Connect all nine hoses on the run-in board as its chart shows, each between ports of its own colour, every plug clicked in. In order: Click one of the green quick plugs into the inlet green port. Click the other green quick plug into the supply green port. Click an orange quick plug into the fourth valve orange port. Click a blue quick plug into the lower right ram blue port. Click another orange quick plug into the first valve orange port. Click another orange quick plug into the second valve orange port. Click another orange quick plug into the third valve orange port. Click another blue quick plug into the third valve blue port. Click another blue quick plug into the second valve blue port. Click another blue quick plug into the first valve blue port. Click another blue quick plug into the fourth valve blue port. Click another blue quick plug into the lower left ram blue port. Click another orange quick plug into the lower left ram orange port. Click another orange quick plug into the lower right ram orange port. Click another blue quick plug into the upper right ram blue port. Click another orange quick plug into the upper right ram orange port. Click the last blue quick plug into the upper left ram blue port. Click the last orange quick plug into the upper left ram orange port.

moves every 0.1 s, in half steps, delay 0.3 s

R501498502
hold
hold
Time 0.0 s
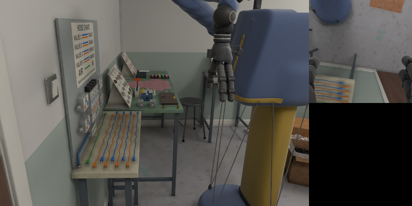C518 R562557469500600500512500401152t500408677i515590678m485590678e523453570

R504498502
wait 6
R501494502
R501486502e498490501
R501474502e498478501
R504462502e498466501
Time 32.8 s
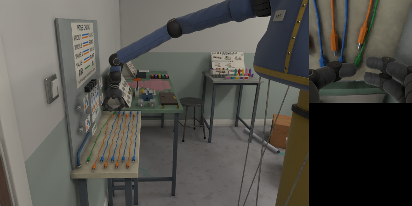C518 R430642637488598516401488498013t500482659i515517660m485517660e539500637

R506500498500504500500
hold
hold
hold
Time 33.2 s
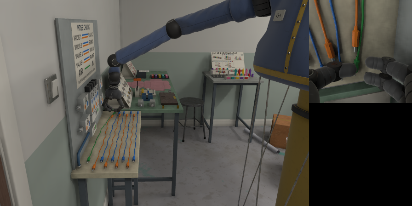C518 R430642636488597519402486514013t500482659i515517660m485517660e538502635

R503502497
R504504499500500497500
R506508498499502493500
R506508498499502493500
R506510495499500493500
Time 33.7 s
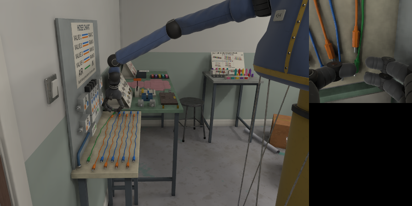C518 R430642636489598519402486514013t500482659i515517660m485517660e538502635

R509510498499500493500
R507510497
R506512498
R504512499
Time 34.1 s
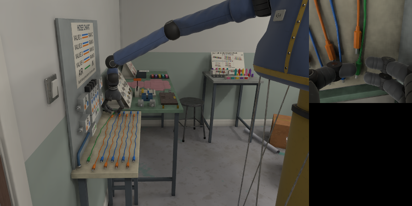C518 R430645636495598518401492514013t500482659i515517660m485517660e534504630

R504510499
R506498498
Rt500499500
hold
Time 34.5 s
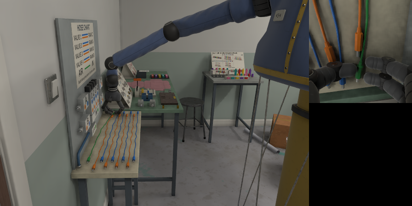C518 R431647636495598518401493514012t500482658i515517660m485517660e533505629

hold
hold
hold
R503506497
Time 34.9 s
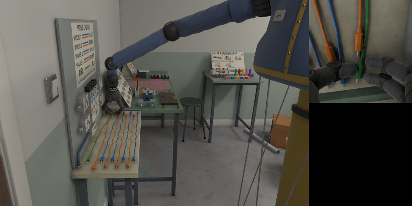C518 R431646636495598518401493514013t500482658i515517660m485517660e534505629

R503512497t500504500i500495500m500496500
Rt500505501m500495500
R505510496t500504501i500494500m500495500
Rt500503501i500494500m500495500
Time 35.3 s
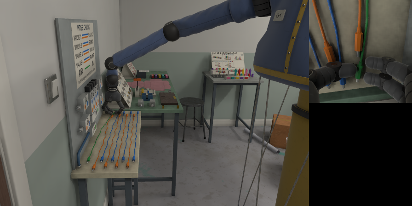C518 R431647636495598518401493514012t500482658i515517660m485517660e533505629

Rt500498500m500500499
Rt500499500i500499500m500499499
Rt500504498i500496498m500495498
Rt500504499i500498499m500496499
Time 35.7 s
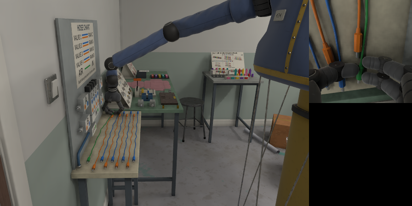C518 R430647636495598518401493515004t500486659i515512660m485513661e533506628

R507504497
R507494497
R506482498
R506472498t500504498i500496498m500495498
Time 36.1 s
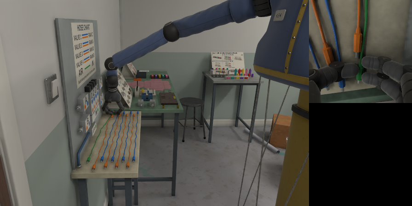C518 R430647636495598518401492515004t500485658i515511660m485513660e533506628

R506470498t500505497m500494497
R505468496i500495498
R503470497t500506497
R503480497i500495497m500493496
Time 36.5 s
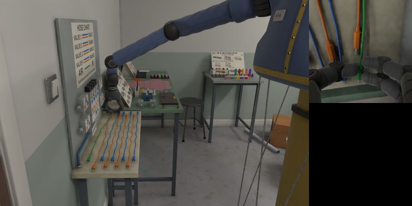C518 R431643636495598518401492515004t500486659i515511660m485513661e535503631

Rt500507496i500494497
hold
Rt500508496m500492496
R506496498
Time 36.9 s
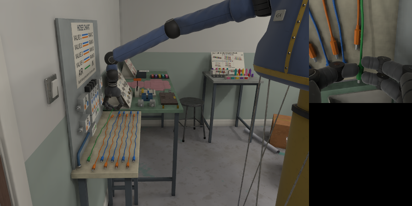C518 R431639636495598518401492515003t500486659i515510660m485513661e535501632

R512486496500500497500t500509495i500493496m500491495
R519474495
R532450492500498497500t500510494i500492495m500490494
R545430489499496496500
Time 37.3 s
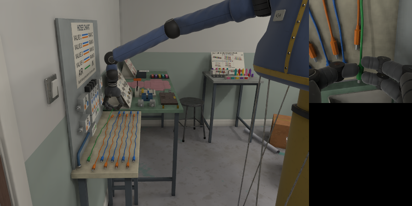C518 R431638636495598518401493514003t500486659i515510660m485513661e535501632

R554414487498496494500e507472515
R558406487499496493500t500511493i500491495m500489494e507470515
R563404483499496493500e512470518
R568414476498496491500t500512492i500490494m500488493e513478516
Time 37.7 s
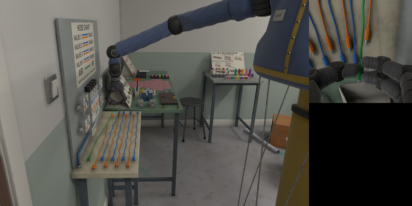C518 R439624634497598518401495512003t500486659i515510660m485513661e542493642

R575428466e515484516
R582442455e514484514
R589454444t500514492i500489494m500487493e513480513
R594464438499502496500e510476510
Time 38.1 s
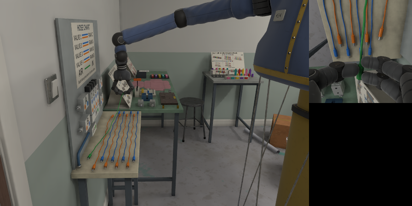C518 R451608630499598518400497509003t500486659i515510660m485513661e549486650

R597468435t500515491i500488493m500486492e510474510
R598470434e513484510
R597472432t500516490i500487492m500485491e508482507
R596474431499498496500e501484502
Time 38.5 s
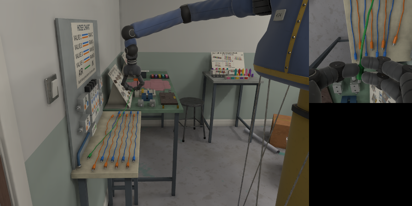C518 R469599619500598518400498510003t500486659i515510660m485513661e558478657

R593478428499494496500e497482500
R592482423499492496500t500517489i500486492m500483491e496490498
R591484419500490497500
R591486419500488497500t500518488i500485491m500482490
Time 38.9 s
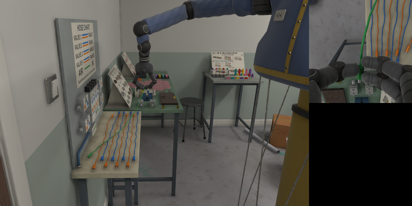C518 R488593606500598518400498508003t500486659i515510660m485513661e563473661

R590488423500486497500
R586488431499482496500
R583492447499476496500
R576496460500470497500
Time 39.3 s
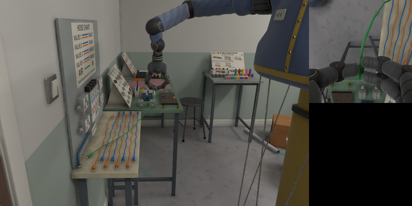C518 R507589590498598518400498500002t500486659i515510661m485513662e563471661

R560500475500464497500
R537504483500460497500e501466502
R503508485500460497500
R473510476499456498500
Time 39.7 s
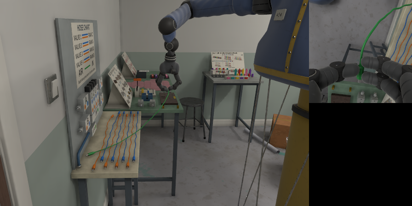C518 R523588579495598517402499478002t500486659i515510661m485513662e562472660

R454512478500456500500
R445512480500460500500
R441512481498460501500
R442514482498460501500e493504498
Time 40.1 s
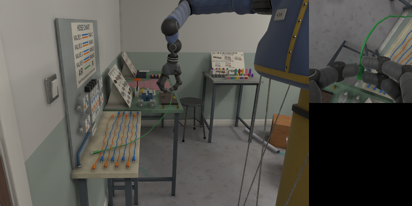C518 R520590577492598516411500454002t500487659i515510661m485513662e559467658

R436518484498460501500e488504494
R428520483498462501500
R419526485500462500500
R413530485500460500500
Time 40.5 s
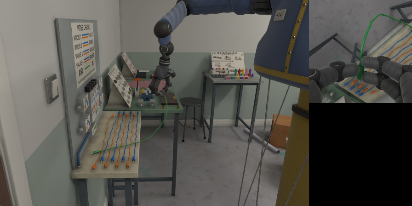C518 R505594574487598512432500427002t500487659i515510661m485513662e554467654

R413532488498460501500
R412532489498460501500
R408532491498462501500
R407532493498464501500
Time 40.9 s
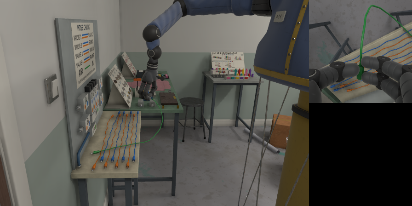C518 R489599571486599509452501412002t500487659i515510661m485513662e549469651

R404532495498468504500
R399534499498470504500e459520458
R396534501500472503500e451518452
R396532501500474503500e448520444
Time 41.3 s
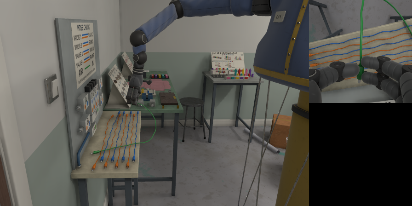C518 R466607570484599504480501402002t500487659i515510661m485513662e541472644

R404530502500478503500e451530445
R414518502500482503500e453526445
R436514500500490503500e461526452
R455504498500494503500e470518460
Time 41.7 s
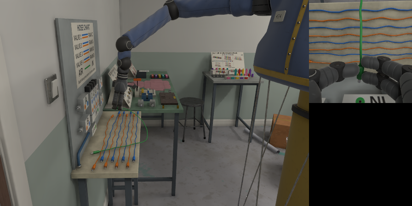C518 R444614571483599501499501400002t500487659i515510661m485513662e532474634

R475500497
R488500497
hold
hold
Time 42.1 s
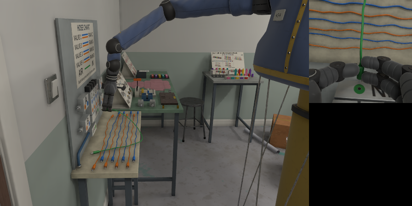C518 R433616571483598499505500400002t500487659i515510661m485513662e527475629

R503500497
hold
hold
hold
R500498497498502501500
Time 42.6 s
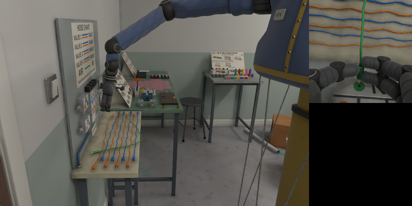C518 R432616571482598500505500400002t500487659i515510661m485513662e526475628

R497498497
R496498498
R492498496
R490498498
R492498496
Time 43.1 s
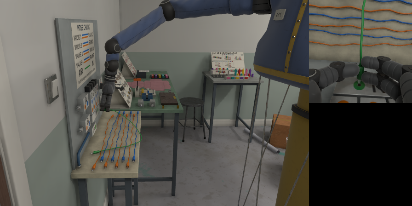C518 R431616571482598499504500400002t500487659i515510661m485513662e527475628

R495498497
R496498498
hold
hold
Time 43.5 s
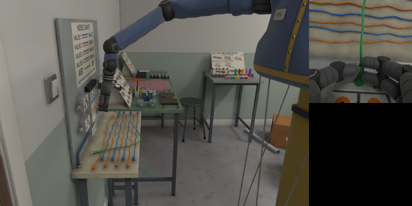C518 R429616571482598499504500400002t500487659i515510661m485513662e525475626

R499498498
R493498498
R490498498
R489498496
R486496496
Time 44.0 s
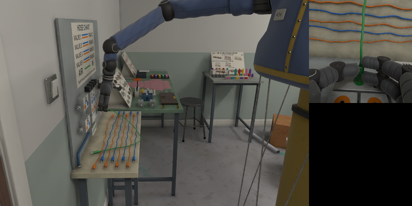C518 R428616571482598499505500400002t500487659i515510661m485513662e525475626

R482496497
R482496497
R488496497
R488496497500502503500
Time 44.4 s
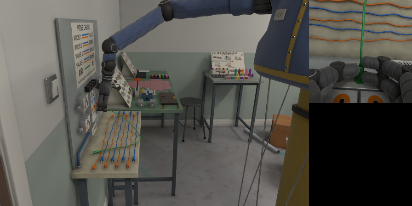C518 R427616571482598499505500400002t500487659i515510661m485513662e524476625

hold
hold
R496496498
R503496497
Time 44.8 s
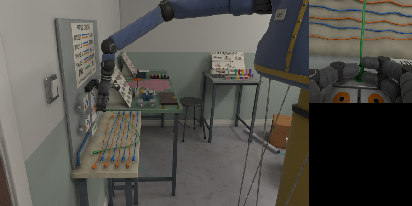C518 R426616571481598499504500400002t500487659i515510661m485513662e524476624

R505496496t500513491i500490493m500487492
R505496496500500500500t500503497i500499497m500496496
Rt500496500i500506499m500503498
Rt500495500i500507499m500504498
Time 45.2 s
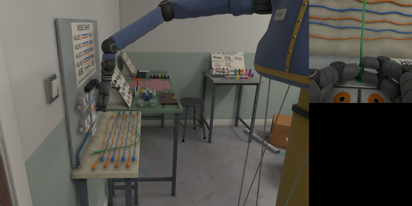C518 R426616571481598499504500400002t500487659i515510661m485513662e524476625

Rt500494500i500507500m500505499
Rt500497500i500504500m500503500
Ri500501500m500501500
R503498497
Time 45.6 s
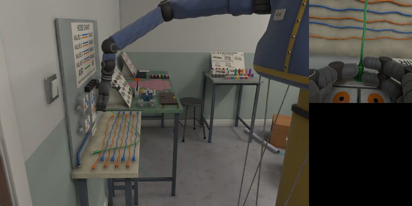C518 R426615570481598499504500400010t500483659i515515660m485515660e525476625

R506488498
R512478496
R520478489500498500500
R524484476500494500500
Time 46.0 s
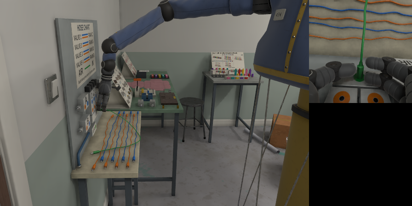C518 R426615571481598499504500400014t500481659i515517660m485517660e525476625

R531490449502490499500e483506475
R538496423502486499500e474506464
R539512405502482499500e467520452
R535530400500482497500e463532445
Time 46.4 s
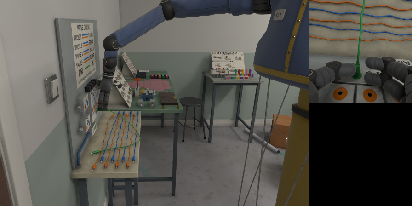C518 R429611568481598498506499400014t500481659i515517660m485517660e526474627

R528546398499482498500e457540434
R522556400500480500500e458546428
R514558402500480500500e456552420
R505556401500482500500e457550414
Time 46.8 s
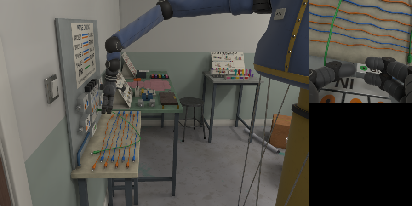C518 R436613551482598497518500402014t500481659i515517660m485517660e521474621

R500558400500482500500e459554410
R491554399500482500500e461556403
R486558409500482500500e467558404
R481556418500482500500e472556404
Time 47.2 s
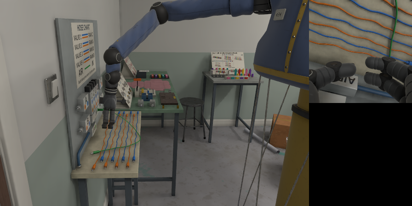C518 R439626530483598495532500405014t500481659i515517660m485517660e513481606

R481544441500486500500
R486528463498492501500
R493512485
hold
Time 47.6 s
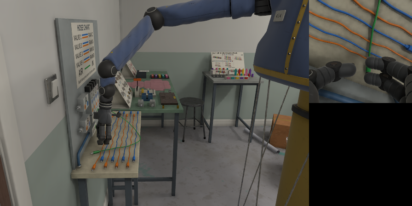C518 R435638511485599493544500410014t500481659i515517660m485517660e506489588

hold
hold
hold
R503504497
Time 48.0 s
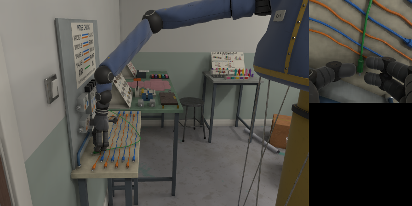C518 R433642506485598492547500412014t500481659i515517660m485517660e504492582

R502508496
R500510497502502499500
R502510499
R503510497500502500500
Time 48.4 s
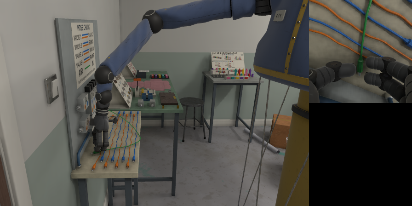C518 R433642506484598491547500412014t500481659i515517660m485517660e504492582

R502510499
R502510499501502502500
R502512499
R503512497
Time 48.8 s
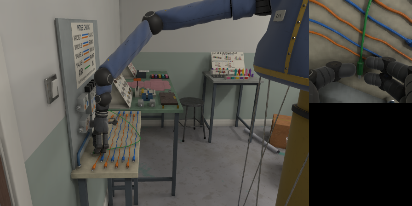C518 R432645505485599492546500411014t500481659i515517660m485517660e504494581

R503512497
R503498500i500500501
R503494500
hold
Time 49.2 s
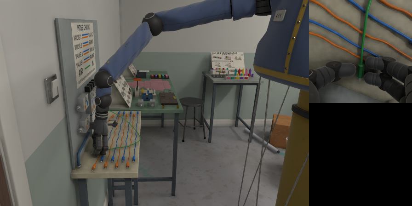C518 R432647505484598492545500411014t500481659i515517659m485517660e504496580

hold
hold
R504500499
R506500498
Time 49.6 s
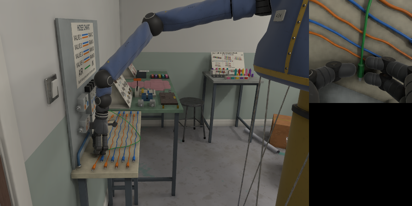C518 R432646506484598492545500411014t500481659i515517660m485517660e504495580

hold
R507500497
R506506498
R504512499
R504512499
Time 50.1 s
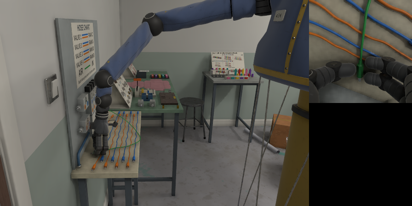C518 R432646505484598492545500411014t500481659i515517660m485517660e504496580

Ri500501502
Rt500505500i500502502m500495500
hold
Rt500505500m500495500
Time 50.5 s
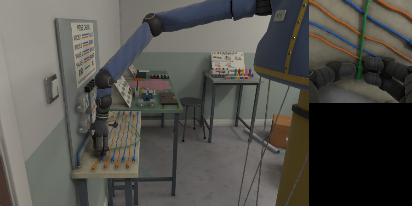C518 R433647505484598492545500411013t500481659i515516658m485517660e504496580

Rt500504500i500503503m500495500
Rt500501499i500501502m500498499
Rt500502498i500500501m500497498
R504502502t500503498i500499502
